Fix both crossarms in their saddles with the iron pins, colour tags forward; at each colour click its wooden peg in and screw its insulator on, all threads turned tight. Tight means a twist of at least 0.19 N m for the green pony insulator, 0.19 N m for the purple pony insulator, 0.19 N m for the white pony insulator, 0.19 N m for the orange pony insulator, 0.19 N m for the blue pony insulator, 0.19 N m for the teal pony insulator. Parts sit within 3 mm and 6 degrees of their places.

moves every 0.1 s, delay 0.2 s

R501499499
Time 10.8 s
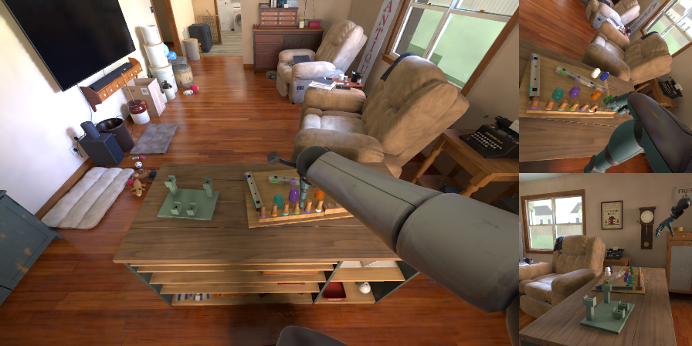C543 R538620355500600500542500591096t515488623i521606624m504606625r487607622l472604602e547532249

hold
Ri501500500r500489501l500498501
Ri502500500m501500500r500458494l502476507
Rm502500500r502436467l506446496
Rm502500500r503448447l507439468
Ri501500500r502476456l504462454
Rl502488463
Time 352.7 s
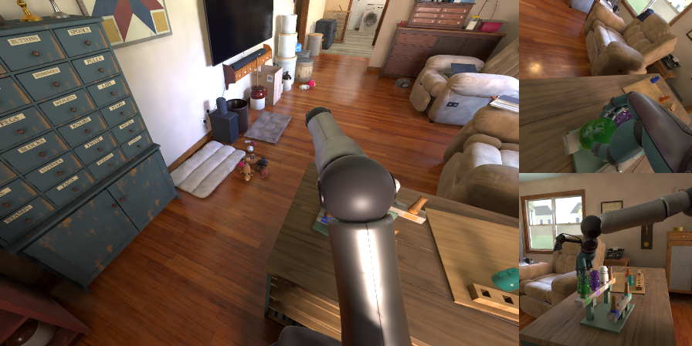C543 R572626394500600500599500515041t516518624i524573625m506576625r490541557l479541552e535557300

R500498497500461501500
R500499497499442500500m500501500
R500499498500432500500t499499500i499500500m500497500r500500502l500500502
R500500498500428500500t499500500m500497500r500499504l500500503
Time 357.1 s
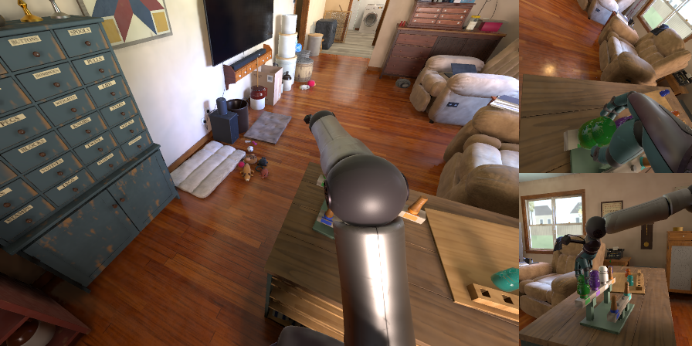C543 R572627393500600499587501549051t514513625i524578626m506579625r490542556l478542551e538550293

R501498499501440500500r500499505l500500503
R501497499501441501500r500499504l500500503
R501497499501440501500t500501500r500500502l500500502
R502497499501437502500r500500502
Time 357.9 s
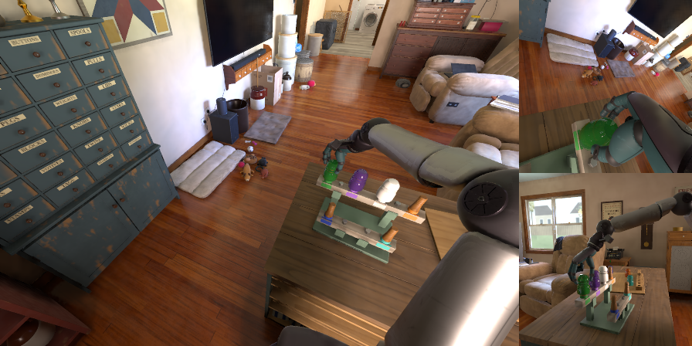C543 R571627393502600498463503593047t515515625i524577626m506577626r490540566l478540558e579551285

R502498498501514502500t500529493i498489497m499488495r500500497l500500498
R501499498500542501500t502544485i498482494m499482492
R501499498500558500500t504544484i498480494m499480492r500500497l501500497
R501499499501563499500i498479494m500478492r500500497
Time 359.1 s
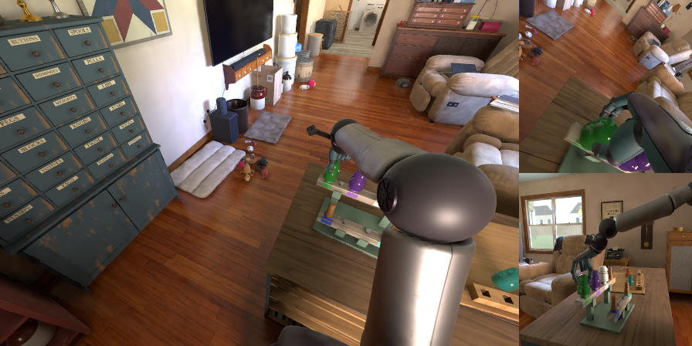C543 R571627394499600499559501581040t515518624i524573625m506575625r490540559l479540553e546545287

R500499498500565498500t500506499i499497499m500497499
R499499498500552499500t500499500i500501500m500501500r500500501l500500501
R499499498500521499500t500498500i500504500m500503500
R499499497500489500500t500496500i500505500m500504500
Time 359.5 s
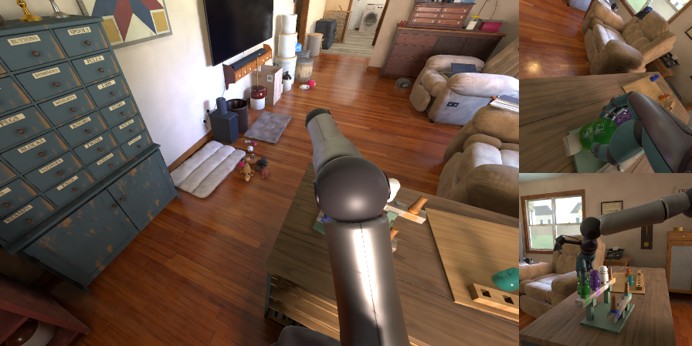C543 R572627393500600500599500514042t515517625i524573625m506575626r490541557l479540552e533558300

R500498497499458500500
R500499497499440501500i500502500
R500499498499431501500m500499500r500500502l500500502
R500500498500428501500t500501500r500498503l501499504
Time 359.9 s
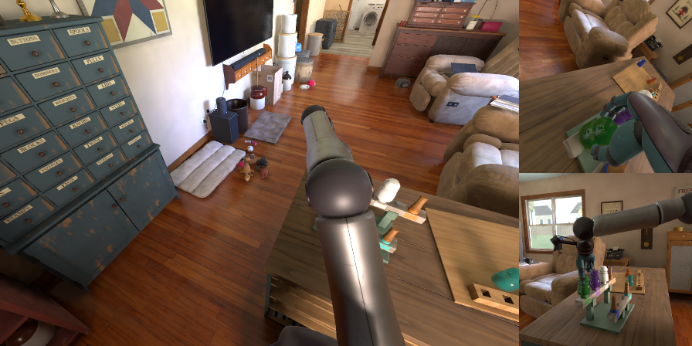C543 R572627393501600499600499509050t515514625i524578625m506579626r491541558l478541553e532559301

R499499499501431500500r500500505
R500498499501435500500t500502500l500499504
R500498499501439500500r500501503l500499502
R500497499501440501500l500500502e577503488
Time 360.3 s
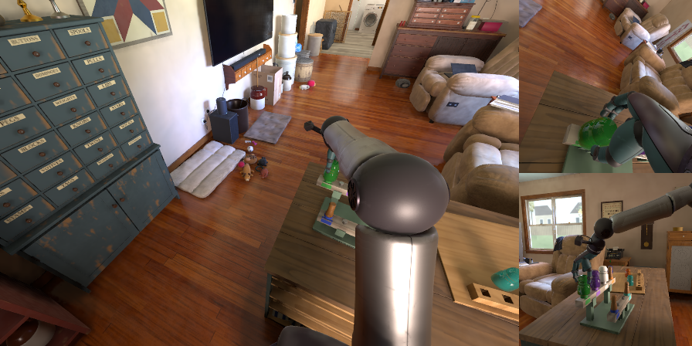C543 R572627393500600498564502577050t515514624i524578625m506579626r491539561l479540556e544546288

R501497499502440501500r499500502
R501496499502437502500l500500501
R502495499502434502500i499495500m500494500r500500502
R502495500502437502500r500500501
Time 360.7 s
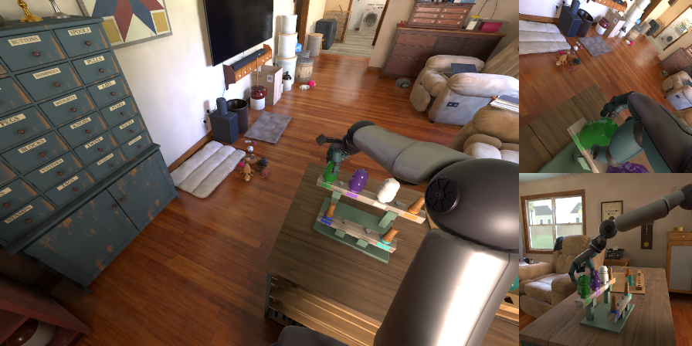C543 R571628393502600497501503600049t515515625i524578625m506578626r490540564l479539559e566546284

R503495500501445502500i500495500m500494500
R502497499501462502500i500495500m500499499
R501498498t499501500i500499500m500498499
Rt500517497i499493498m500492497r500500499l501500499
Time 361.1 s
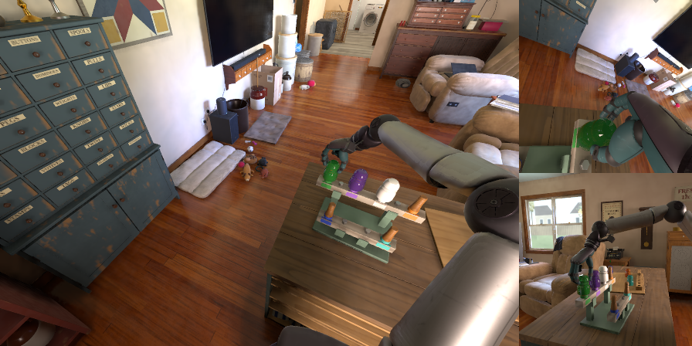C543 R571627394502600499437502577045t516514625i524574625m506574626r490540566l478539559e587558288

Rt502534492i498486496m500484495r500500497l501500498
Rt504546483i498478493m499478491l501500497
Rt503544484m499478491r500500497
R500498499500504500500t503545483i498477493m499476491r500500497l501500497
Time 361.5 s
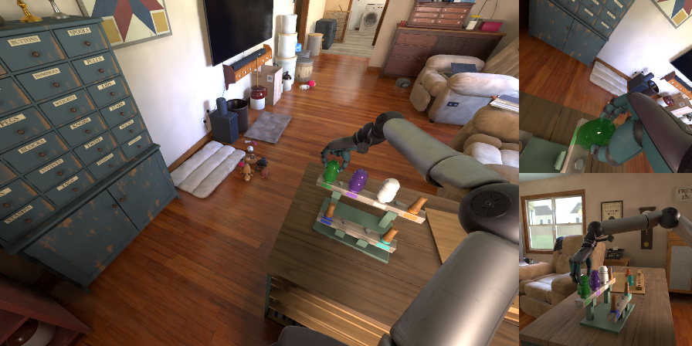C543 R571627393501600500424501565041t516516624i523572625m506573625r490540565l479539558e590563291

R500498499500513500500t503544484i497477493r500500497
R500498499500522500500t503542485i497478494m500477492r500500497l500501498
R500498499501528500500t503539487i497480495m500479493r500501497l500500498
R501498499501531500500t503535489i498482495m501481493l500500498
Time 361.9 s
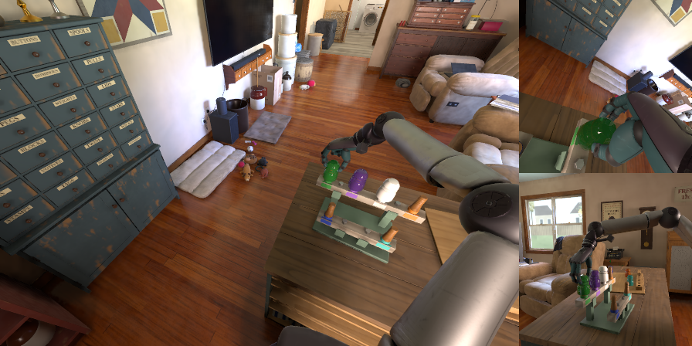C543 R571627393501600499427501568040t516517624i524572625m505572625r490540561l479539555e590562290

R500498499501531500500t503532491i498484496m500483494r500501498l500501498
R500498498500531500500t502529493i498485497m500485495r500501498
R500498498500530500500t502527493i498487497
R500498499500531499500t503526494m500486495r499501499l500501499
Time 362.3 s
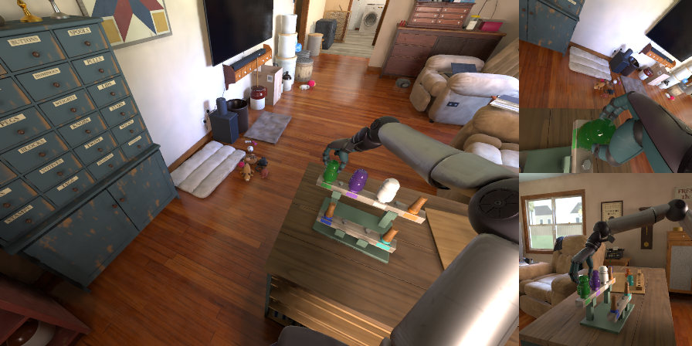C543 R571627393501600500453501588040t515517624i524571625m506572626r490541558l479540553e584554285

R501499499500531499500t505525495i499489497m500486496r499501499
R501498499501531499500t506526494i498488497l500501499
R501498498501531500500t508528493i498488497m499485495r500501499
R501498498501528500500t509530493i498487497m499484495
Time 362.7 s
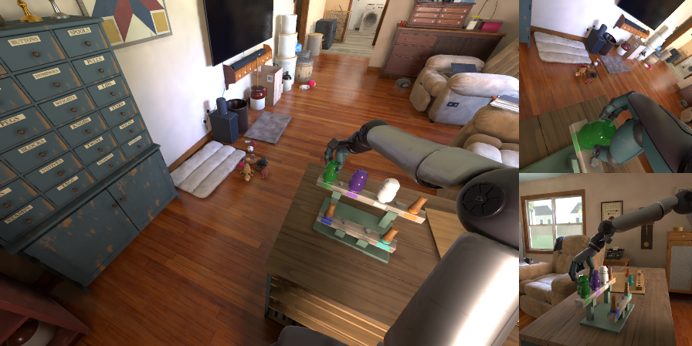C543 R571627394501600499485501599041t512516624i524571625m506573626r490542557l478541551e573547283

R501498498500523500500t510533491i498486496m499482494
R501498498500517500500t511534491i497485496r500501500
R501499498500498500500t514534491m498481493
R501499498500493500500t516534491m498480493
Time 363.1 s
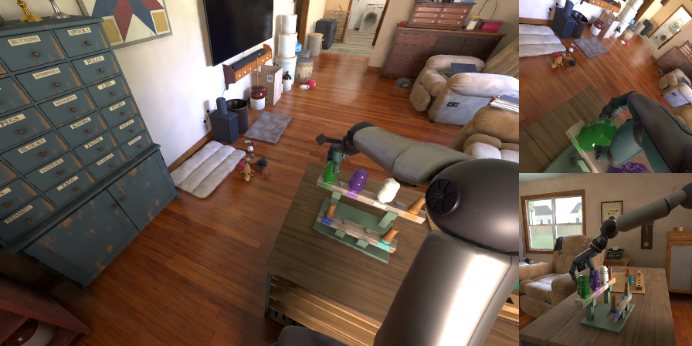C543 R571627394500600500516500599040t509517624i525570625m507573626r490543556l478542551e561544283

hold
Rt516534490
hold
Rt512526494i498488497m499485495
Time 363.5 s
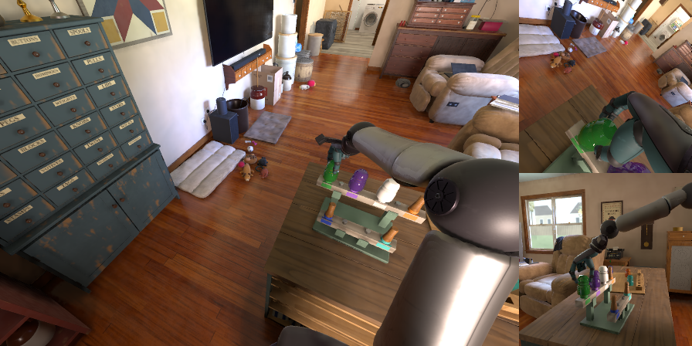C543 R571627394501600501514499599040t510517624i524570625m507573626r490543556l478542551e562544283

Rt504509499i499496499m500495499
Rt500499500i500501500m500501500
Rt500497500i500503500m500503500
Rt500495500i500505500m500505500
Rt503488500i499516500m500514499r500498503l500498504
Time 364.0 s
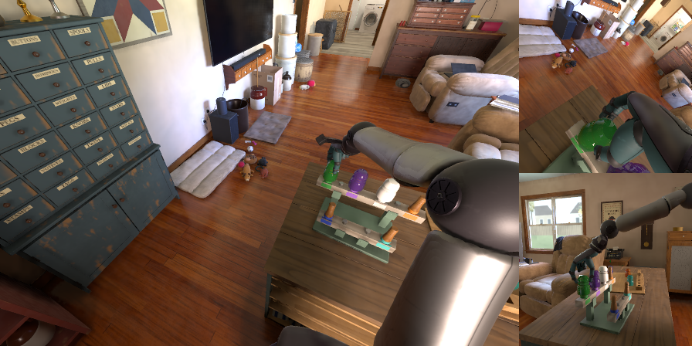C543 R571627394500600500513499599042t510516624i524572625m507574626r490543556l478542551e562544283

Rt503491500m500512499r500499503l500499503
Rt504496500i500509500m500507499r500498506l501498506
Ri500501500l501500503
Rm500499500l500500503
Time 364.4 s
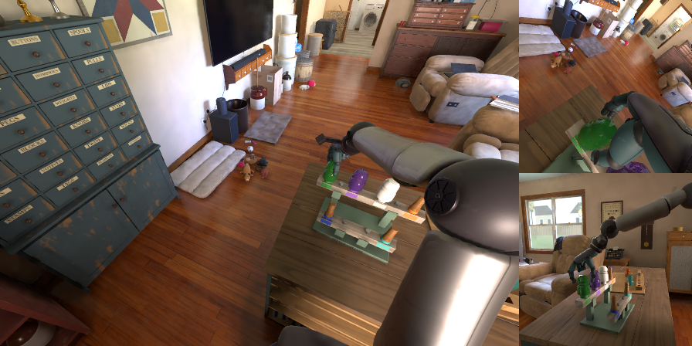C543 R571627394501600500514500599065t512506624i524585626m507586625r490542558l478540553e562544283

Rt501501500r500500502l500500502
Rr500500502
R501496499t500501500r500500502
R501484499r500500502l501500501
R501469499
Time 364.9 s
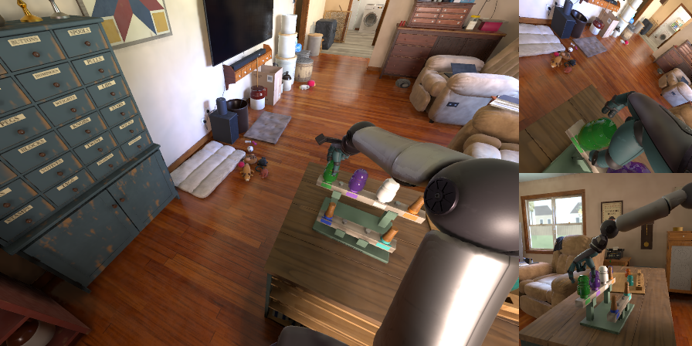C543 R571627394501600500514500599065t515506624i524587626m507587625r490541564l478540558e562544283

R500460498l500500501
R500459498r500499501
R500471498
R501484499
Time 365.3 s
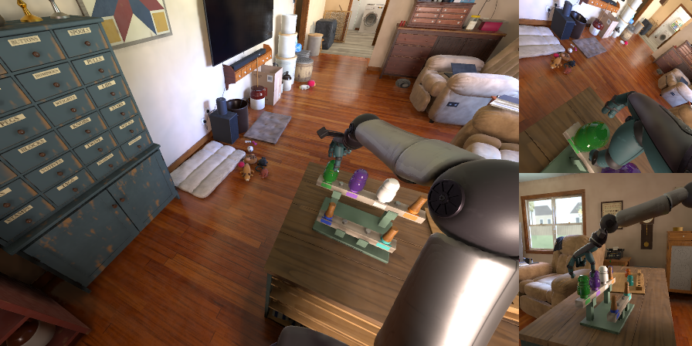C543 R571620394500600500514500599065t515507624i524587626m507587625r490541565l479540559e561543281

hold
hold
hold
hold
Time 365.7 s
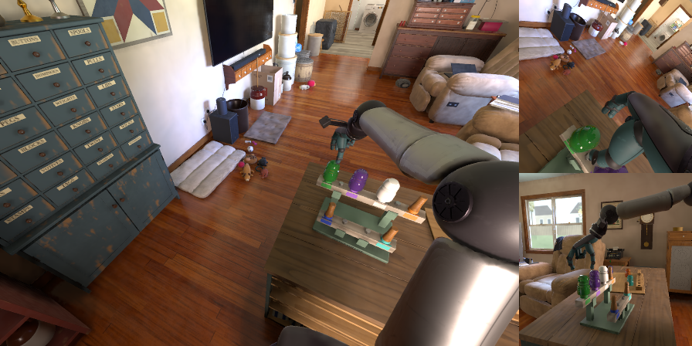C543 R571613394500600500514500599065t515507624i524587626m507587625r490540566l478540559e561542280

hold
hold
R501500498
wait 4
B498494500
B495482500
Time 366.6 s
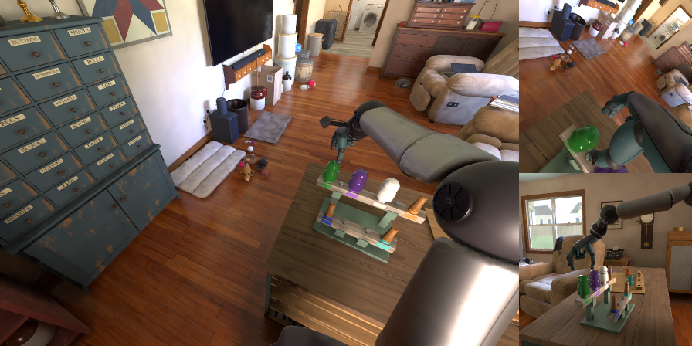C543 R571613394500600500514500599065t515507624i524587626m507587625r490540566l478540559e561542279

B491469500
B488457499
B485448499
B484442499
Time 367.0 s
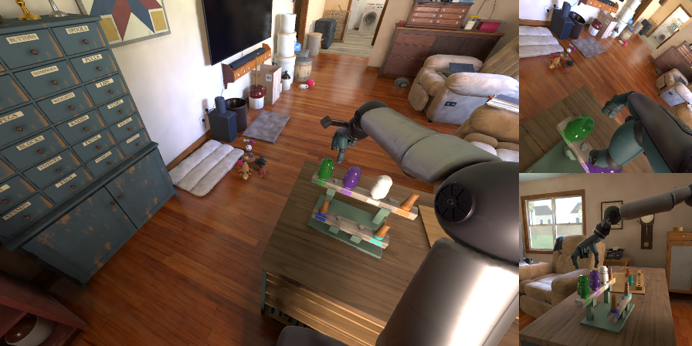C543 R572613393501600500514500599065t515507624i524587626m507587625r490540566l478540559e560542280

B483439500
B482438499
B483440499
B484444499
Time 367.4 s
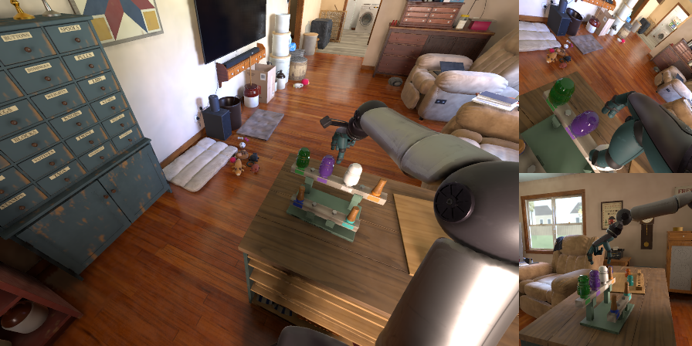C543 R572613393500600500514500599065t515507624i524587626m507587625r490540566l478540559e558542281

B486451500
B489461500
B493473499
B496486499
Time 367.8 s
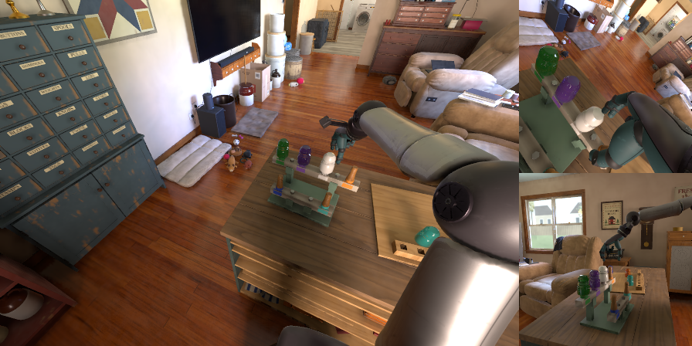C543 R571613394500600500514500599065t515507624i524587626m507587625r490540566l478540559e559542281

hold
hold
hold
hold
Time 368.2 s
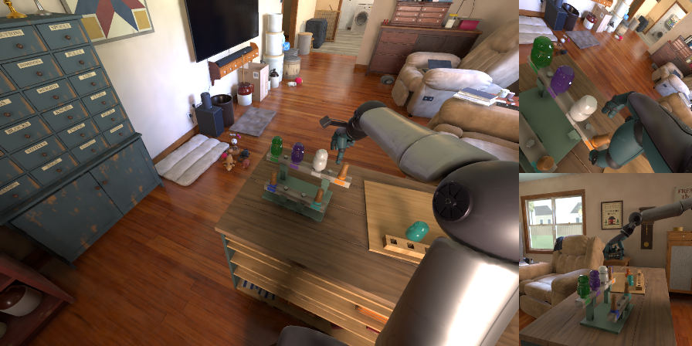C543 R571613394500600500514500599065t515507624i524587626m507587625r490540566l478540559e561542280

hold
hold
hold
hold
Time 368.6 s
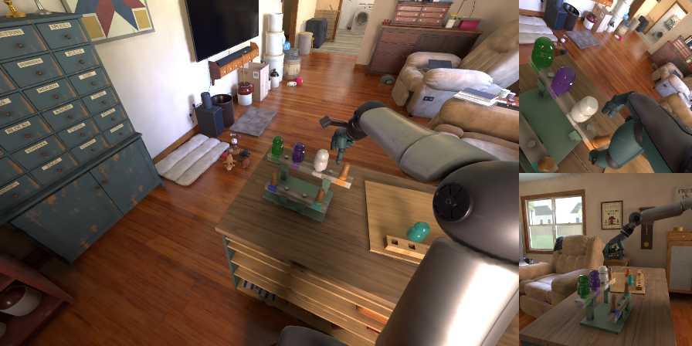C543 R571613394500600500514500599065t515507624i524587626m507587625r490540566l478540559e561542280

R514503493500503500500
R529507487500506500500
R547511481500510500500
R557514477500512500500
R562516475500514500500
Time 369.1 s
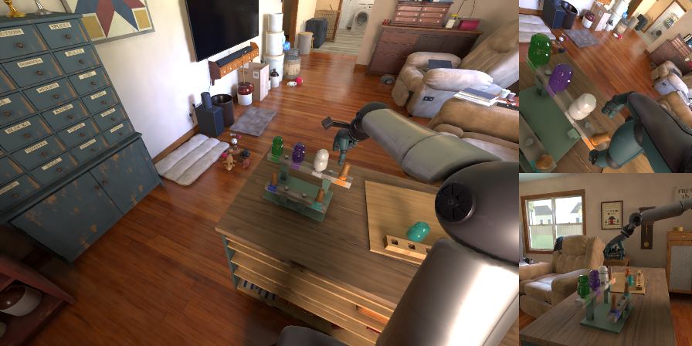C543 R575614392501600500517500599065t515507624i524587626m507587625r490540566l478540559e562542279

R564517474500515500500
R565516474501515500500
R565517474500514500500
R565517474500514500500
